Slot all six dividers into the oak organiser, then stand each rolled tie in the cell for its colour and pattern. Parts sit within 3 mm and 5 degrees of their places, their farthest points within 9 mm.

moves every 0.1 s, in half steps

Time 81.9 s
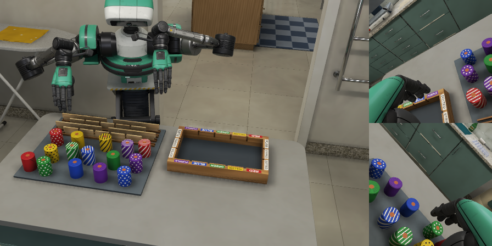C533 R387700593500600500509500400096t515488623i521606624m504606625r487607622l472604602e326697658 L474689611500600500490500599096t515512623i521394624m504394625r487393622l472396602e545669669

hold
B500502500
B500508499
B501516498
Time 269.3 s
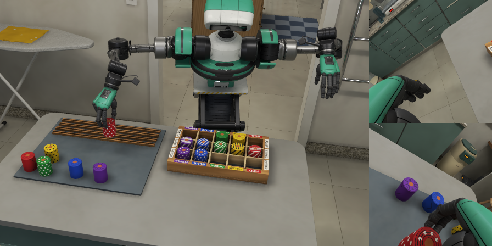C533 R424721588499600500454500411045t515515624i524576626m506576625r490542556l478542551e422687693 L641689609500600500500500600096t515512623i521394624m504394625r487393622l472396602e679683697

R611500478501480498500e504510463
R609498478501480498500
R609496478498480499500
R611502478500480500500
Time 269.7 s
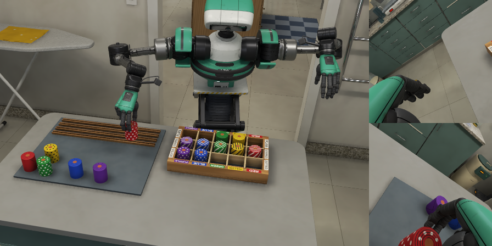C533 R450721583500600500469500405045t515515624i524576626m506576625r490542556l478542551e424690685 L641689609500600500500500600096t515512623i521394624m504394625r487393622l472396602e679683697

R609500478500480500500
R610498476501480498500
R609498478499480497500e528512438
R609498478498480499500e533508435
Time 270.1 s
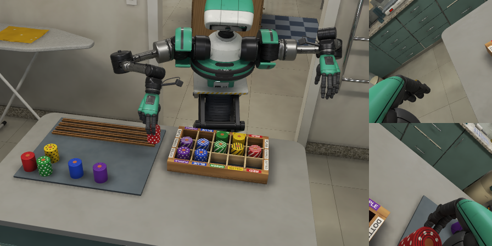C533 R474721578500600500483500401045t515515624i524576626m506576625r490542556l478542551e429694672 L641689609500600500500500600096t515512623i521394624m504394625r487393622l472396602e679683697

R609498478500480500500e537510434
R611500478500480500500e541512434
R611498478500480500500e548510434
R609500478500480500500e551510437
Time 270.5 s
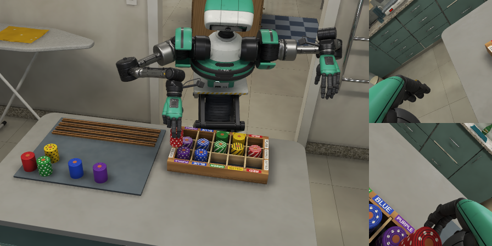C533 R497721573500600500498500400045t515515624i524576626m506576625r490542556l478542551e438696658 L641689609500600500500500600096t515512623i521394624m504394625r487393622l472396602e679683697

R609498478499480497500e557506439
R608500480499480497500e560506442
R609498478498480499500e565502444
R609498478498480499500e570500448
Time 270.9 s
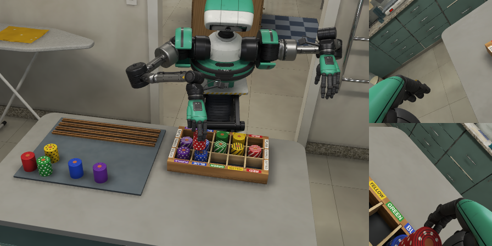C533 R520721568500600500512500401045t515515624i524576626m506576625r490542556l478542551e451697645 L641689609500600500500500600096t515512623i521394624m504394625r487393622l472396602e679683697

R611498478500480500500e574498451
R610500480500480500500e577496454
R609500478498482499500e581496460
R609498478498482499500e583492467
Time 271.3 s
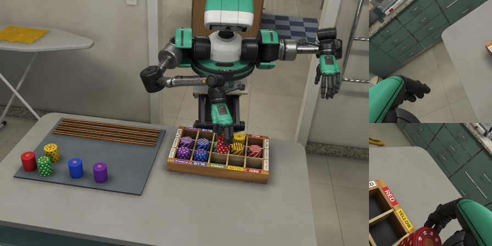C533 R544721564500600500526500403045t515515624i524576626m506576625r490542556l478542551e467696635 L641689609500600500500500600096t515512623i521394624m504394625r487393622l472396602e679683697

R608496480498480499500
R608500480498480499500
R604510478499482497500
R596522480499482497500
